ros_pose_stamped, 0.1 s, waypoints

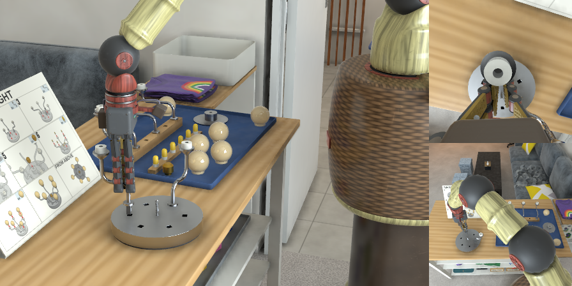R 670 285 967, 0 0 -100, 1 -100 0, 8. Base. Camera 436 1673 1602, 3 -93 -36, -100 -3 0
pose: {position: {x: 0.6701, y: 0.2854, z: 0.9674}, orientation: {x: 1.000, y: 0.004, z: 0.000, w: 0.000}}
gripper: {position: 0.0078}
base: {forward: 0.0000, left: 0.0000, turn_left: 0.000}

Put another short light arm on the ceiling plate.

pose: {position: {x: 0.6700, y: 0.2852, z: 0.9638}, orientation: {x: 1.000, y: 0.004, z: 0.000, w: 0.000}}
gripper: {position: 0.0000}
base: {forward: 0.0008, left: 0.0004, turn_left: 0.000}
